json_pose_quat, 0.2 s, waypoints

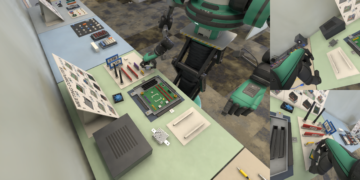R 310 -185 23, 1 0 -100, 64 -77 1, 20, tips 17 22 107, 17 70 108, 6 45 64, -10 42 58, -22 41 52. L 414 328 215, 1 0 -100, -100 2 -1, 24, tips 17 -20 107, 16 -74 108, 6 -44 74, -10 -40 66, -21 -39 59. Base. Camera 846 295 703, -39 -47 -79, -72 69 -5
{"right": {"position": [0.310, -0.185, 0.023], "rotation": [0.003, 0.941, 0.339, 0.003], "gripper": 0.020, "thumb": [0.017, 0.022, 0.107], "index": [0.017, 0.070, 0.108], "middle": [0.006, 0.045, 0.064], "ring": [-0.010, 0.042, 0.058], "little": [-0.022, 0.041, 0.052]}, "left": {"position": [0.414, 0.328, 0.215], "rotation": [0.000, -0.700, 0.714, -0.003], "gripper": 0.024, "thumb": [0.017, -0.020, 0.107], "index": [0.016, -0.074, 0.108], "middle": [0.006, -0.044, 0.074], "ring": [-0.010, -0.040, 0.066], "little": [-0.021, -0.039, 0.059]}, "base": [0.000, 0.000, 0.000]}

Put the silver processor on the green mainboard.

{"right": {"position": [0.334, -0.151, 0.038], "rotation": [0.003, 0.919, 0.395, 0.003], "gripper": 0.005, "thumb": [0.016, 0.024, 0.106], "index": [0.017, 0.065, 0.107], "ring": [-0.010, 0.041, 0.058], "little": [-0.021, 0.041, 0.052]}, "left": {"position": [0.414, 0.329, 0.214], "gripper": 0.025, "thumb": [0.017, -0.019, 0.107]}, "base": [0.000, 0.000, 0.001]}
